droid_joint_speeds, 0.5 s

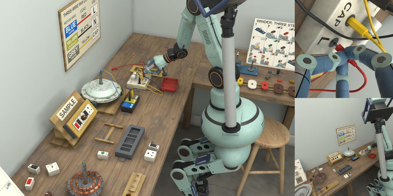R joints 35 15 140 122 45 -159, 418 -150 848, 76 12 -64, 63 12 77, 0, tips 0 -3 142, 9 2 146, -9 2 146. Torso joints 158. Base. Camera -77 1568 1894, 22 -79 -57, -96 -29 3

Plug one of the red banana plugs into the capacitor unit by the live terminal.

[-0.01, 0.10, 0.00, 0.09, 0.05, -0.12, 0.80, 0.000, 0.000, 0.000, 0.000, 0.000, 0.000, 0.000, 0.000, 0.000, 0.000, 0.000, 0.000, 0.000]
